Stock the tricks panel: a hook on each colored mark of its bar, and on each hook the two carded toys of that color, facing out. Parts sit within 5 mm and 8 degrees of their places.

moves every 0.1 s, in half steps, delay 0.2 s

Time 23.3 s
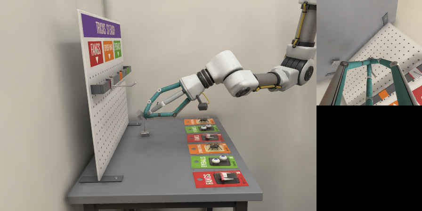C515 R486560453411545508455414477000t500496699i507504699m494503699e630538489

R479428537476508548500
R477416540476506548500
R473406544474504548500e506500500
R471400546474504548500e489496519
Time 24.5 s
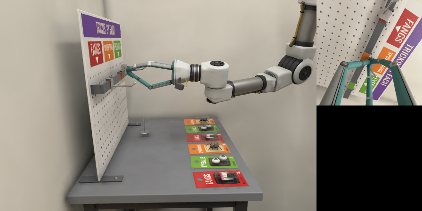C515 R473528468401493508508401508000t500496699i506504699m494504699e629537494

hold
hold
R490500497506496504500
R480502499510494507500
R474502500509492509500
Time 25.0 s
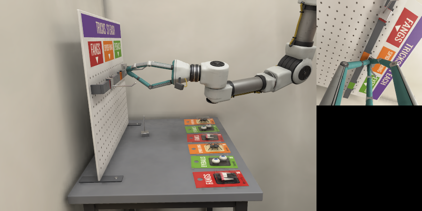C515 R473528468401493509508401508000t500496699i506504699m494504699e628537494

R476502500
R484502499504496502500
R492506497
R498510498
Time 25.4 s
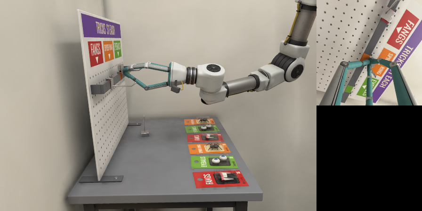C515 R470528468401489505512401505000t500496699i506504699m494504699e623535500

R502518498
R502522498
R502524498
R502520498
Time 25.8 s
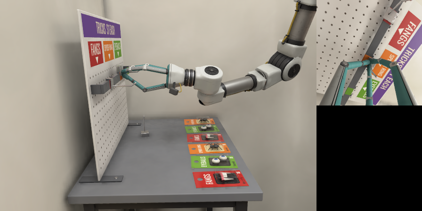C515 R469530468401489505512401504000t500496699i506504699m494504699e622534501

R502516498
hold
hold
hold
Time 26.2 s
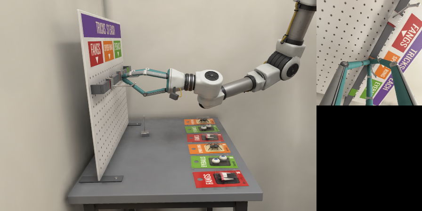C515 R469534468401489505512401504000t500496699i506504699m494504699e621534503

hold
R504498498t500503499i494498497m505497498
Rt500501499i498499499m502499499
Rt500499500i501500500m499500500
Rt500499500i501501500m499501500
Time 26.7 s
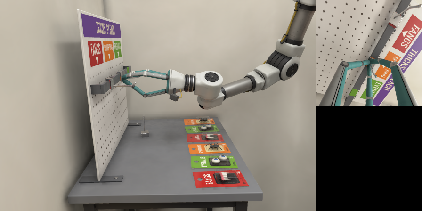C515 R469535467401489505511401504000t500496699i506504699m494504699e621533503

R506496498t500498500i502501500m499501500
R512496499t500497500i502501500m498501500
R534496496t500493500i505503500m495503500
R565494495t500488500i509505500m491505500e556504504
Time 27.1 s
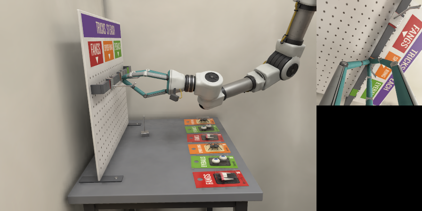C515 R469535467401489505511401504004t500494699i508505699m492505699e621533503

R599492493502502500500i507504500
R617496490504504498500t500494500i504502500
R595508493515508493500
R555526494527512486500
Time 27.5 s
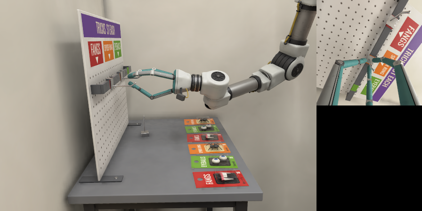C515 R478534467401489505511401504025t500482699i516510699m484510700e632534503

R514540497536516479500
R492546497542518475500
R482548499542518473500
R478548498544516473500
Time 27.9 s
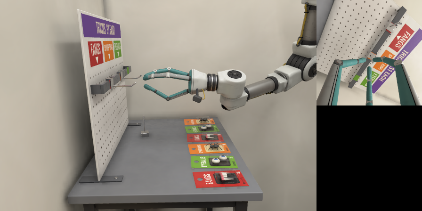C515 R487539467401496510503401490026t500481699i517510699m483510700e640537495

R476548498542514471500
R474548498542512469500
R476546500542510469500
R478544498543510467500
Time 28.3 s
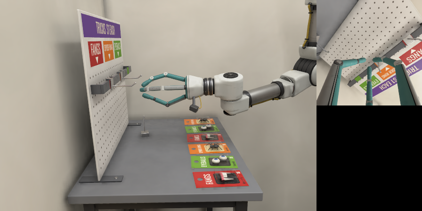C515 R483547467402506518488406468026t500481699i517510699m483510700e639539481

R480540501541508465500
R482536501539506463500
R484534501537502461500
R486530499537500461500
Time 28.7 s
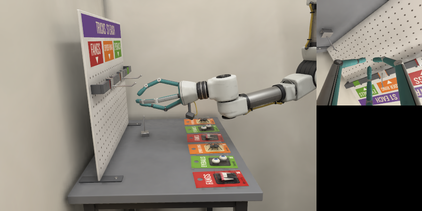C515 R479555468405518526471419449026t500481699i517510699m483510700e635539469

R490526501535498458500
R492522501533496458500
R496518502531494456500
R498514502529492454500
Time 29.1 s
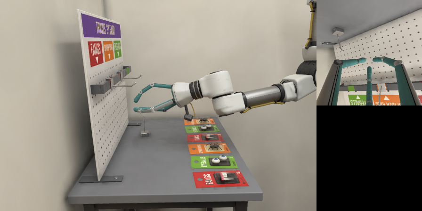C515 R477560469409529530458435437026t500481699i517510699m483510700e631539464

R500512502525490454500
R502508502524486452500
R504506506522484451500
R503502508519482453500
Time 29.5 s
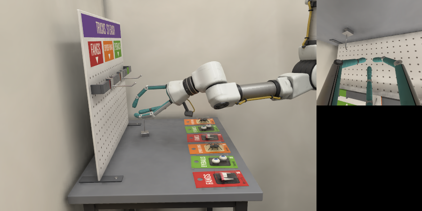C515 R477564470417544533448457427026t500481699i517510699m483510700e626538462

R505502512517478453500
R505500516515476455500
R504498522515474455500
R504498526513472455500
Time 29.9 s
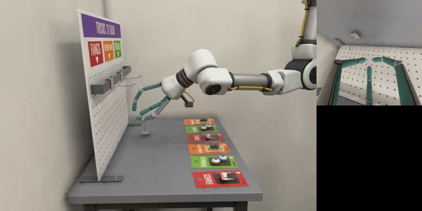C515 R478567471428562531447481417026t500481699i517510699m483510700e617537464

R504498530511470457500
R504498532509468457500
R503496536505466458500
R503496538505464458500
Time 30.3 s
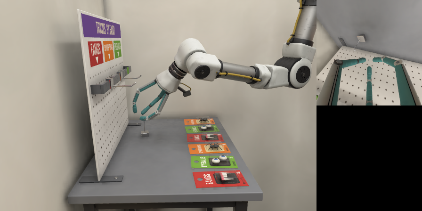C515 R479568475440575527458499409026t500481699i517510699m483510700e608535470

R503496540501464460500
R503496542501462462500
R503496544499462464500
R502496548497462464500
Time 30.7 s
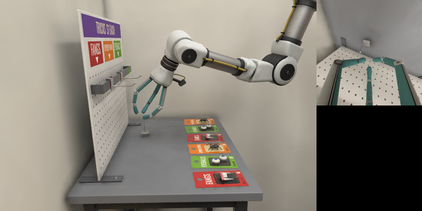C515 R480569481453586519476508403026t500481699i517510699m483510700e599532477

R502496548495462464500
R501496548492462465500
R501496544490464471500
R501494538490470477500
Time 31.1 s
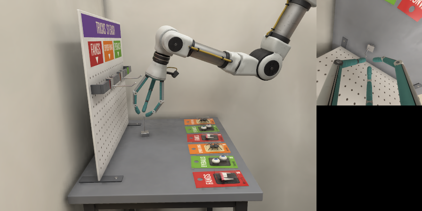C515 R481570487468594510498510400026t500481699i517510699m483510700e590527485

R502494524493480485500
R503496512497490492500
R504496502
hold
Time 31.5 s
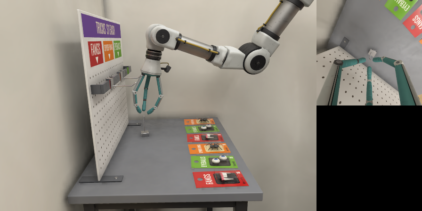C515 R481570493479598501514504401026t500481699i517510699m483510700e585523490

hold
hold
R496522500500500494500t500504500i496498500m504497500
R490548501499500488500t500504499i495497498m505497498
R488578501499500482500t500501500i499499500m501499500
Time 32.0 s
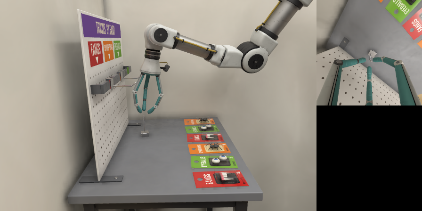C515 R481570493480598501515504401026t500481699i517510699m483510700e584523490

R490594499499500480500t500501500i499499500m501499500
R496588498499500480500t500505499i495497499m506497499
R500572498499500484500t500499500i500500501m501500500
R502544500t500503499i495497499m505497499
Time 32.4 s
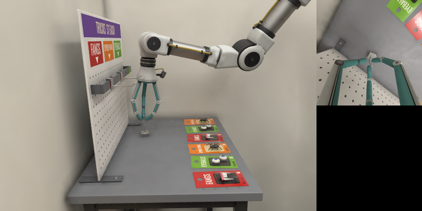C515 R480581493489599500515502401018t500484699i513508699m487508699e579519489

Rt500498501i502501501m497501501
hold
hold
hold
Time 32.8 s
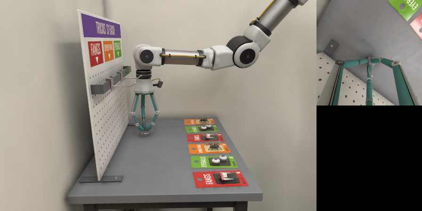C515 R480589493495600500515501401013t500486699i511506699m490506699e576517488

Rt500502500i498499500m502499500
Rt500505500i496498500m504498500
hold
Rt500505500i496498500m504498500
Rt500505500i497498500m504498500
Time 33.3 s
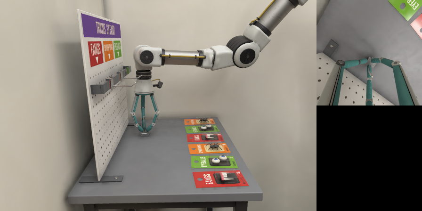C515 R480589493495600500515501401010t500489699i510506699m490505699e576517488

Ri497498500m504498500
Rt500505500i496498500m504498500
Rt500502499i498499499m502499499
Rt500505498i493496497m507496497
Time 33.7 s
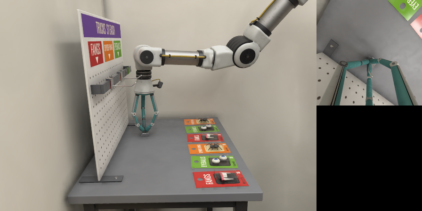C515 R480589493495600500515501401001t500494700i507504700m494504700e576517488

hold
R502496498t500505498i493496497m508496497
R502486494501506508500
R505474492505512516500
R505466488506522527500
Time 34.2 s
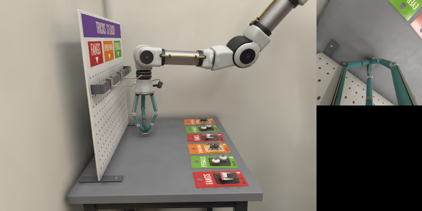C515 R480589493495600500515501401000t500495699i506504699m494503699e576517488

R507466486508528533500
R505470484508534535500e564546477
R505476482507538537500
R503480480505540536500
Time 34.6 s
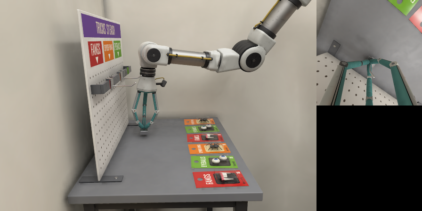C515 R479585492482598504504505400000t500495699i506504699m494503699e585524487

R503482480503540538500
R503482482501540538500
R503484484499538538500
R503484484495538538500
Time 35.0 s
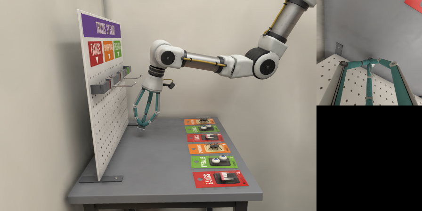C515 R479582490467594511485507401000t500495699i506504699m494503699e593529483

R503484488493536540500
R505482490491534541500
R506482494489534541500
R508480499485532541500
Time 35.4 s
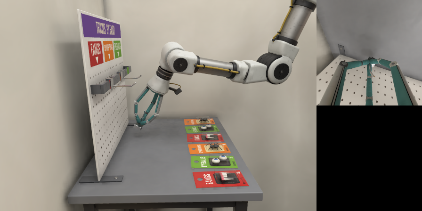C515 R478580488452586518465500406000t500495699i506504699m494504699e602533478

R508476501483530543500
R512476505479526543500
R513474509477524542500
R513472513475520542500
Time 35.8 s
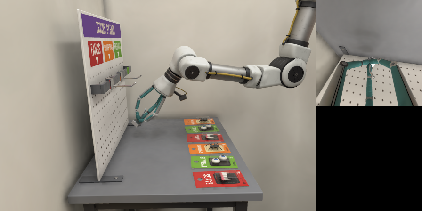C515 R477576488436574521450481416000t500495699i506504699m494504699e614537472

R515468517473518544500t500504499i492497497
R516468521471514544500
R518466525471510544500
R518462529469508544500
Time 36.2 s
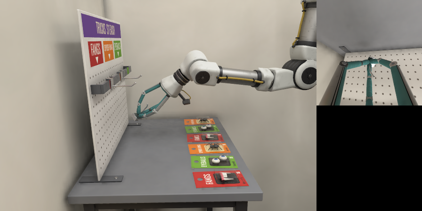C515 R478571490424561520448459426000t500495699i506504699m494504699e625539469

R516460529467506542500
R516458531465504542500
R514456531465504540500
R512450529463504539500
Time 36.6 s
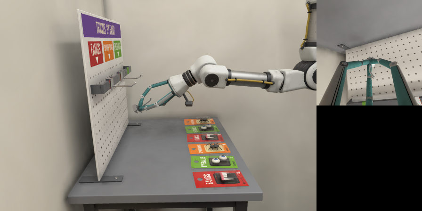C515 R479565494412546514456436437000t500495699i506504699m494503699e633539470

R510448529463504539500
R508444525461504539500
R506440525461504537500
R503434520459504535500
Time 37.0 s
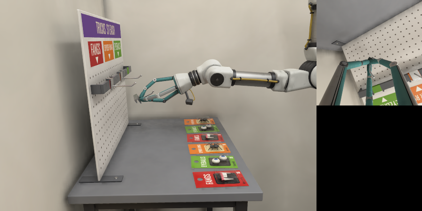C515 R480557498405529508470417452000t500495699i506504699m494503699e639539473

R501430518457506533500
R497428516456506531500
R493424514456506531500
R489422511456506531500
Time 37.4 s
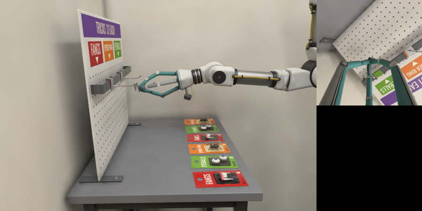C515 R480546502401513506486405473000t500495699i506504699m494503699e640539474

R487422511456504529500
R483430511462504525500
R479442511468502522500
R483460507479502515500
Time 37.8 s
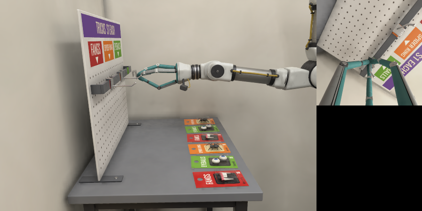C515 R478534504400500508500400497000t500495699i506504699m494503699e638539472

hold
R498488500496500504500
hold
R502496498
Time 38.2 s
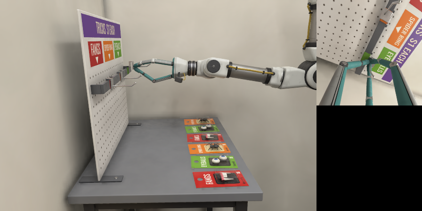C515 R475528505401493509508401508000t500495699i506504699m494503699e635539471

hold
R500498498502500500500
R490498497512500499500
R480498497520502497500
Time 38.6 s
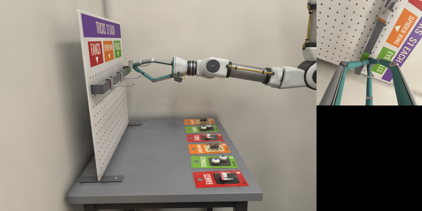C515 R475528505401493509508401508000t500495699i506504699m494503699e635539472

R476498498520502497500
R478500498
R486500499
R492504497
